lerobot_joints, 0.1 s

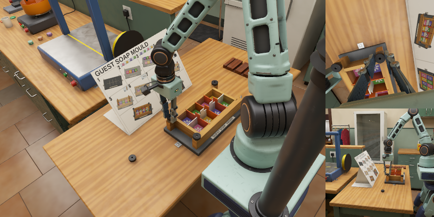R joints 43 24 51 132 -31 36 -59, 376 18 100, 0 1 -100, 100 0 0, 28. Torso joints 410. Base. Camera -111 434 774, 56 -44 -70, -69 -72 -10
{"j1.pos": 42.9, "j2.pos": 24.4, "j3.pos": 50.9, "j4.pos": 131.8, "j5.pos": -31.0, "j6.pos": 36.5, "j7.pos": -58.8, "grip.pos": 20, "t1.pos": 409.7, "forward.pos": 0.0, "left.pos": 0.0, "turn_left.pos": 0.0}

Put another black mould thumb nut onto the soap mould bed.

{"j1.pos": 42.1, "j2.pos": 24.9, "j3.pos": 50.1, "j4.pos": 131.9, "j5.pos": -31.8, "j6.pos": 36.0, "j7.pos": -58.1, "grip.pos": 17, "t1.pos": 409.7, "forward.pos": -0.1, "left.pos": -0.1, "turn_left.pos": 0.0}
